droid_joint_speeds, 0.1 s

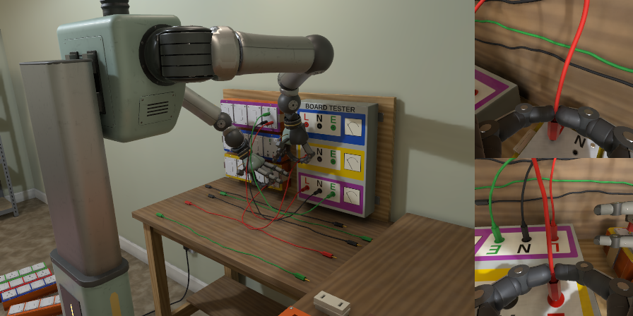R joints 88 17 -106 75 -65 -10 55, 652 -88 199, 25 1 -97, -5 100 0, 0, tips 0 -11 128, 23 97 134, 0 7 130, -23 94 137. L joints 76 24 -122 68 -18 8 54, 650 65 76, 26 -49 -83, 3 87 -50, 0, tips 0 11 128, 23 -95 135, 0 -6 131, -23 -99 132. Torso joints 892. Base. Camera -456 -908 626, 67 69 -28, 70 -71 -6

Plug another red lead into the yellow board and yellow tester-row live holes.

[0.01, -0.01, 0.00, -0.03, 0.00, 0.01, -0.01, 1.00, 0.000, 0.000, 0.000, 0.000, -0.019, 0.012, 0.000, 0.000, 0.000, 0.000, 0.000, 0.000, 0.01, 0.00, 0.00, -0.01, -0.01, 0.01, 0.00, 1.00, 0.000, 0.000, 0.000, 0.000, 0.014, 0.013, 0.000, 0.000, 0.000, 0.000, 0.020, 0.017, 0.000, 0.000, 0.000, 0.00]
